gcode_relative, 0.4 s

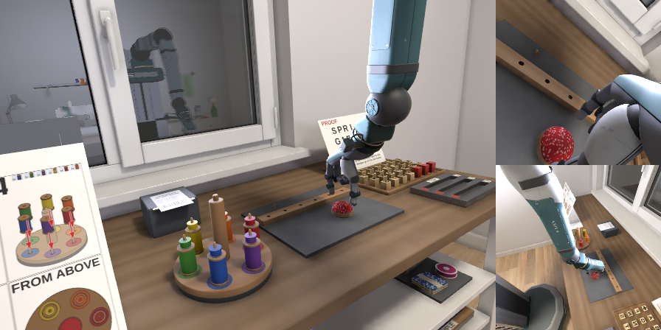R 581 -43 60, -1 0 -100, 99 -11 -1, 41, tips 15 8 124, 15 86 126, 6 43 74. Base. Camera 97 427 323, 87 -42 -26, -45 -89 -9

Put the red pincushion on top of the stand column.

G91 G1 X0.1 Y-0.4 Z-9.6 A0.0 B0.0 C0.0 S41.5
